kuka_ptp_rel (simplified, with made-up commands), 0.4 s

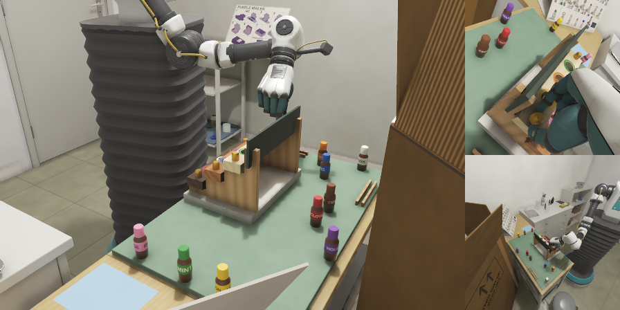R joints 27 -3 73 -40 -100 85, 500 -316 160, 0 0 -100, -2 -100 0, 11, tips 16 28 124, 16 65 126, 6 43 66, -10 41 58, -22 40 53. Torso joints 450. Base. Camera 663 -1230 513, -27 86 -43, 95 30 0

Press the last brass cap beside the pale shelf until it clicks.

PTP_REL {A1 0.41, A2 0.01, A3 1.49, A4 -0.21, A5 -1.45, A6 -1.24}
GRIP(11.4)
SET_middle({middle_x 0.1, middle_y -0.5, middle_z 0.3})
SET_ring({ring_x 0.0, ring_y -0.5, ring_z 3.6})
SET_little({little_x 0.3, little_y -1.3, little_z 4.5})
